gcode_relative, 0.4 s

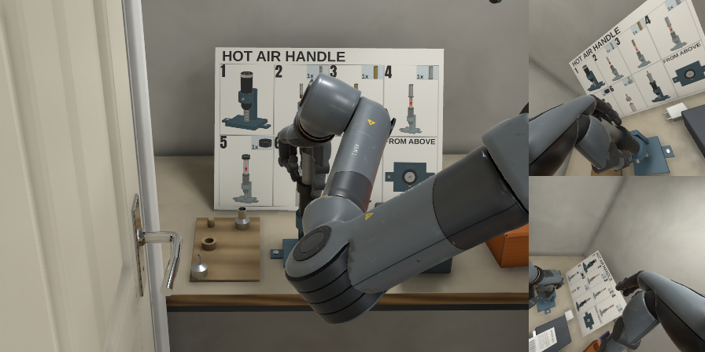R 504 -38 476, 0 0 -100, 100 0 0, 96, tips 17 -13 122, 29 106 123, 6 107 125, -18 107 121. L 605 164 151, 0 -1 -100, -98 22 0, 45, tips 17 -16 124, 26 -77 124, 6 -78 125, -13 -40 67. Camera -388 891 909, 72 -46 -52, -55 -84 -1

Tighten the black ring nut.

T1 G91 G1 X0.0 Y0.1 Z0.0
T2 G91 G1 X2.3 Y-0.2 Z0.6 A-0.2 B0.6 C43.5 S45.6
